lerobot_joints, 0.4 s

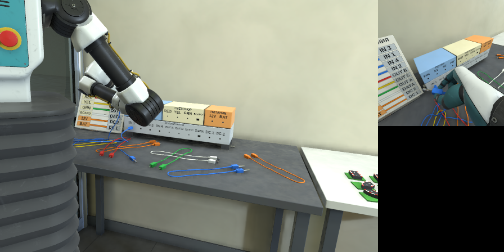R joints -18 38 129 -17 -88 131, 377 -446 218, 70 -9 -71, -13 -99 0, 4, tips 17 33 124, 16 59 126, 7 45 62, -10 44 55, -22 42 50. Torso joints 417. Base. Camera -817 -22 395, 80 -56 -23, -57 -82 6
{"j1.pos": -18.1, "j2.pos": 38.5, "j3.pos": 129.2, "j4.pos": -16.7, "j5.pos": -87.7, "j6.pos": 131.2, "grip.pos": 4, "thumb_x.pos": 16.6, "thumb_y.pos": 32.9, "thumb_z.pos": 124.1, "index_x.pos": 15.6, "index_y.pos": 58.8, "index_z.pos": 125.7, "middle_x.pos": 6.8, "middle_y.pos": 45.0, "middle_z.pos": 62.3, "ring_x.pos": -10.0, "ring_y.pos": 43.6, "ring_z.pos": 55.3, "little_x.pos": -22.2, "little_y.pos": 41.6, "little_z.pos": 50.4, "t1.pos": 416.5, "forward.pos": 0.0, "left.pos": 0.0, "turn_left.pos": 0.0}

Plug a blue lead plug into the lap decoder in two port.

{"j1.pos": -17.8, "j2.pos": 37.9, "j3.pos": 129.1, "j4.pos": -17.0, "j5.pos": -87.8, "j6.pos": 130.5, "grip.pos": 0, "thumb_x.pos": 17.4, "thumb_y.pos": 45.3, "thumb_z.pos": 120.0, "index_x.pos": 17.4, "index_y.pos": 46.0, "index_z.pos": 121.4, "middle_x.pos": 6.8, "middle_y.pos": 45.1, "middle_z.pos": 62.3, "ring_x.pos": -10.2, "ring_y.pos": 43.4, "ring_z.pos": 55.5, "little_x.pos": -21.7, "little_y.pos": 41.6, "little_z.pos": 50.8, "t1.pos": 416.6, "forward.pos": 2.5, "left.pos": 2.5, "turn_left.pos": -0.3}
